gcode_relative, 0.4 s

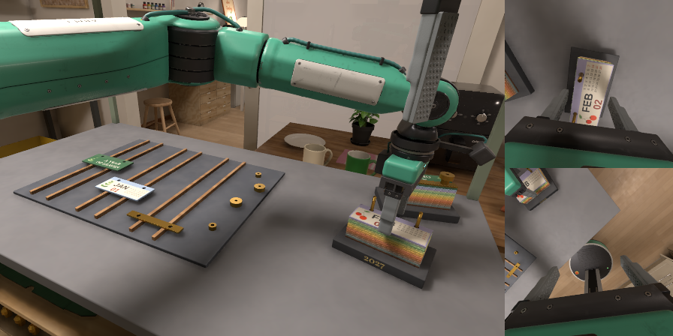R 498 -60 334, 0 0 -100, 0 -100 0, 110. L 727 124 84, 0 0 -100, -94 -35 0, 72. Base. Camera 269 -131 387, 48 76 -43, 86 -51 4

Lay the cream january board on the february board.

T1 G91 G1 X0.1 Y-0.4 Z0.0
T2 G91 G1 X-28.9 Y32.5 Z46.4 A0.0 B-0.1 C1.0 S72.0
